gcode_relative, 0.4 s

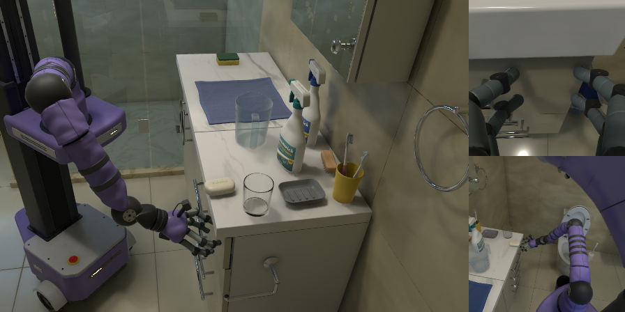R 684 -42 49, 61 61 -50, 71 -71 0, 60, tips 18 -38 147, 18 38 147, -18 38 147, -18 -38 147. Camera 1142 -719 937, -41 69 -60, 83 55 6

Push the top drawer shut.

G91 G1 X6.2 Y7.6 Z-0.2 A0.0 B0.0 C0.1 S60.8
